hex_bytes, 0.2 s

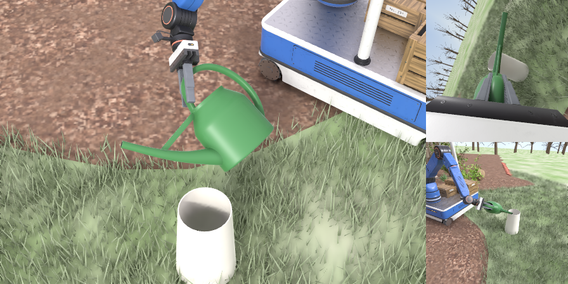R -75 1203 1204, 12 42 -90, -39 85 35, 26. Camera 1618, 0 76 66, 100 0 0

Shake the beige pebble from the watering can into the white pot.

8076BAA0791980F8E7FFF
